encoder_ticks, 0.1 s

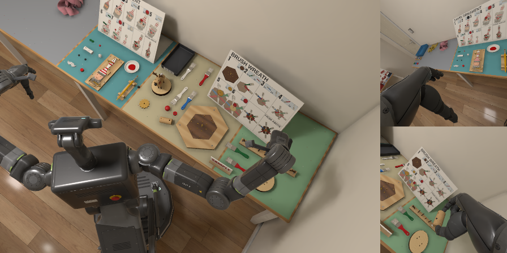R joints 93 130 -24 69 89 -114 -21, -8 -695 347, 1 1 -100, 83 -56 1, 25, tips 15 19 124, 15 73 125, 6 45 63, -10 43 56, -22 41 51. L joints 127 45 -59 107 -89 115 -120, 415 200 372, 0 0 -100, -100 0 0, 96, tips 15 12 123, 21 -106 124, 4 -106 125, -13 -107 122, -28 -104 102. Torso joints 179. Base. Camera -301 -337 1419, 37 -6 -93, -17 -99 0
3102,3522,1778,2836,3058,746,1810,25,15,19,124,15,73,125,6,45,63,-10,43,56,-22,41,51,3498,2565,1377,3270,1034,3357,687,96,15,12,123,21,-106,124,4,-106,125,-13,-107,122,-28,-104,102,179,0,0,2048

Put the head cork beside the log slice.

3182,3547,1701,2836,2998,779,1775,10,16,32,122,16,62,123,6,44,63,-10,44,55,-21,41,51,3498,2565,1377,3270,1034,3358,687,96,15,12,123,21,-106,124,4,-106,125,-13,-107,122,-28,-104,102,179,0,0,2048
